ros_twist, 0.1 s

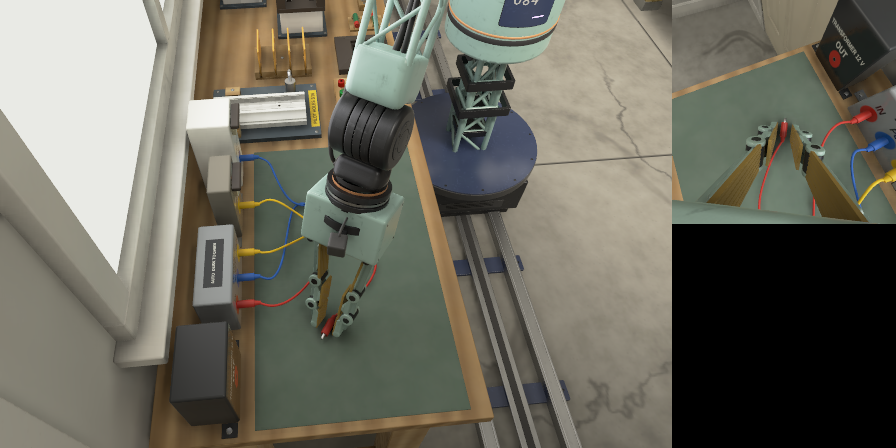R 862 -547 770, 30 -19 -93, -53 -85 0, 27. Base. Camera 1226 -573 1546, -58 6 -82, 10 100 0

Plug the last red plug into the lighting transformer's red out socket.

twist: {linear: {x: 0.000, y: 0.000, z: 0.000}, angular: {x: 0.00, y: 0.00, z: 0.00}}
gripper: {position: 0.000}
cmd_vel: {linear: {x: 0.000, y: 0.000}, angular: {z: 0.00}}
